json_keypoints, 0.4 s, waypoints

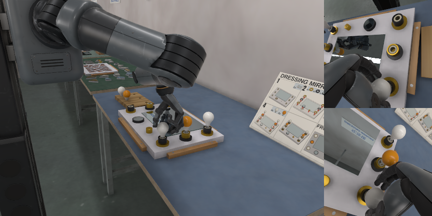R 401 -115 104, -42 1 -91, 89 -22 -41, 53, tips 17 12 124, 27 81 125, 6 82 124, -13 40 66. L 603 253 103, 34 25 -91, 61 67 41, 53, tips 17 -12 124, 27 -81 124, 6 -82 125, -13 -40 66. Base. Camera 19 -869 507, 41 84 -36, 90 -44 1
{"right": {"points": [451.2, -116.1, 212.8, 368.7, -107.0, 118.7, 433.8, -122.9, 88.7], "thumb": [16.9, 11.7, 123.7], "index": [26.7, 81.3, 124.7], "middle": [5.6, 81.9, 124.5], "ring": [-13.1, 40.4, 66.4]}, "left": {"points": [562.6, 222.8, 212.1, 625.3, 277.1, 118.0, 580.8, 228.0, 88.1], "thumb": [16.7, -12.1, 123.6], "index": [26.7, -80.8, 124.3], "middle": [5.6, -81.7, 124.7], "ring": [-13.1, -40.1, 66.2]}, "base": [0.0, 0.0, 0.000]}

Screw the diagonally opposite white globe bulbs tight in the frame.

{"right": {"points": [435.2, -76.6, 212.8, 372.3, -131.3, 118.8, 428.3, -93.2, 88.5], "thumb": [17.1, 11.4, 123.8], "index": [26.9, 81.5, 124.7], "middle": [5.6, 82.0, 124.4], "ring": [-13.3, 40.6, 66.0]}, "left": {"points": [600.9, 201.9, 212.5, 603.5, 284.1, 117.8, 609.8, 217.5, 88.4], "thumb": [17.4, -11.9, 123.6], "ring": [-13.3, -40.6, 65.8]}, "base": [-0.2, 0.0, 0.000]}
